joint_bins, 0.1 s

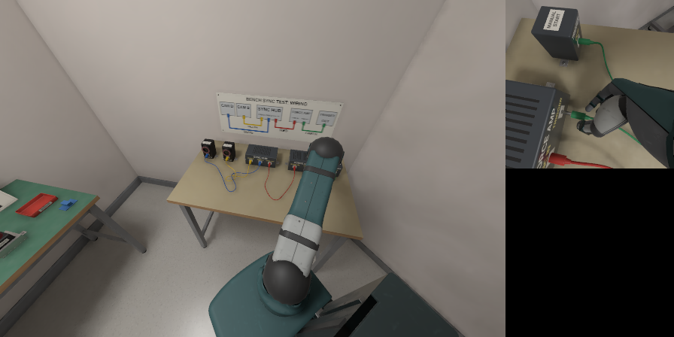R joints 58 57 82 20 107, 443 -556 43, 73 -7 -68, -64 -41 -64, 13, tips 15 27 125, 15 67 126, 6 44 74. Torso joints 635. Base. Head -32 44. Camera 9 129 810, 60 -38 -70, -54 -84 0

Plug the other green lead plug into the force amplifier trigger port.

128 130 124 129 128 33 128 128 128 128 128 128 128 128 128 128 128 128 128 128 128
